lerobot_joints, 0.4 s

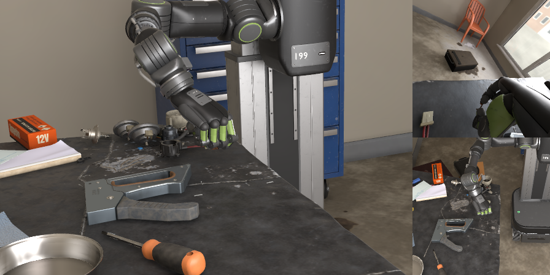R joints 147 82 26 80 -52 -63 -52, 480 -379 22, -5 3 -100, 79 61 -2, 4, tips 18 35 97, 22 61 96, 7 50 65, -12 47 59, -26 45 54. Torso joints 573. Camera 1653 -756 429, -91 28 -30, 31 95 -5
{"j1.pos": 147.4, "j2.pos": 81.5, "j3.pos": 26.2, "j4.pos": 79.6, "j5.pos": -51.9, "j6.pos": -62.7, "j7.pos": -52.0, "grip.pos": 5, "thumb_x.pos": 18.0, "thumb_y.pos": 35.2, "thumb_z.pos": 97.2, "index_x.pos": 21.7, "index_y.pos": 61.0, "index_z.pos": 95.7, "middle_x.pos": 6.5, "middle_y.pos": 50.0, "middle_z.pos": 65.2, "ring_x.pos": -12.1, "ring_y.pos": 47.0, "ring_z.pos": 59.1, "little_x.pos": -25.8, "little_y.pos": 44.7, "little_z.pos": 54.2, "t1.pos": 573.2}

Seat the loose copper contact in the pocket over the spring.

{"j1.pos": 151.0, "j2.pos": 96.9, "j3.pos": 35.8, "j4.pos": 94.9, "j5.pos": -81.9, "j6.pos": -62.9, "j7.pos": -20.5, "grip.pos": 0, "thumb_x.pos": 19.0, "thumb_y.pos": 39.2, "thumb_z.pos": 95.2, "index_x.pos": 21.7, "index_y.pos": 59.5, "index_z.pos": 95.0, "middle_x.pos": 6.5, "middle_y.pos": 50.1, "middle_z.pos": 65.4, "ring_x.pos": -12.1, "ring_y.pos": 47.0, "ring_z.pos": 58.1, "little_x.pos": -25.8, "little_y.pos": 44.7, "little_z.pos": 53.2, "t1.pos": 573.2}
